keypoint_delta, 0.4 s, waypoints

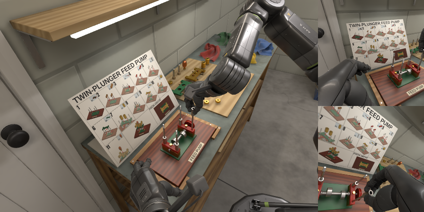R 85 439 477, -3 100 4, -45 -5 89, 5, tips 15 36 124, 24 54 125, 6 57 126, -11 43 56, -22 42 51. L -27 458 241, 29 79 54, 73 18 -66, 96, tips 15 12 123, 21 -106 124, 4 -106 125, -13 -107 122, -28 -104 102. Base. Camera 610, -5 65 75, 100 8 0

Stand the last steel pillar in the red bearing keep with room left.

R500518499498500505503500496t501507498i499495498m500496499r500500500l500500500 L500500500 B500500500
